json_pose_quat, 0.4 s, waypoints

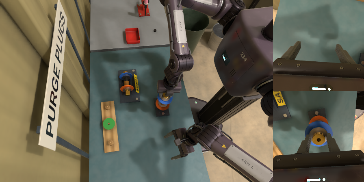R 383 4 970, 0 0 -100, -99 16 0, 42. L 414 261 914, 50 5 -87, 10 -100 0, 95. Base. Camera 615 379 1819, -9 -44 -89, -99 16 1
{"right": {"position": [0.383, 0.004, 0.970], "rotation": [0.000, -0.648, 0.762, 0.000], "gripper": 0.042}, "left": {"position": [0.414, 0.261, 0.914], "rotation": [0.013, -0.965, -0.047, -0.258], "gripper": 0.095}, "base": [0.000, 0.000, 0.000]}

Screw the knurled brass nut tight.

{"right": {"position": [0.383, 0.004, 0.969], "rotation": [-0.001, -0.916, 0.402, 0.000]}}
